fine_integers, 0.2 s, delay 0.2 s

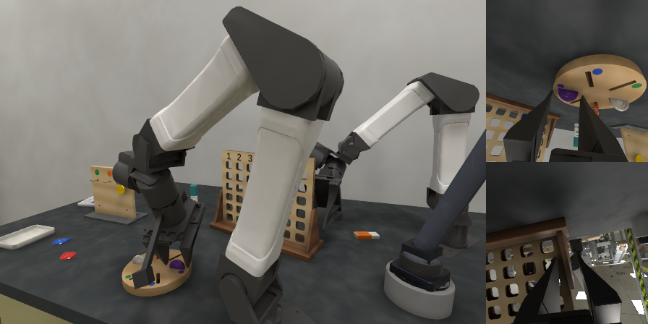R 215 24 60, -38 79 -48, -91 -42 1, 34. L 274 360 36, 37 -34 -86, 66 75 -1, 46. Camera -186 465 317, 86 -49 -17, -49 -87 0
21526,2433,5983,-19485,12488,11721,3350,27394,35978,3606,9284,24710,-2663,4598

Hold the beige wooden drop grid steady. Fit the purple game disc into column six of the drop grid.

21601,2478,5945,-19480,12480,11686,0,27426,35984,3424,9275,24715,-2645,4598
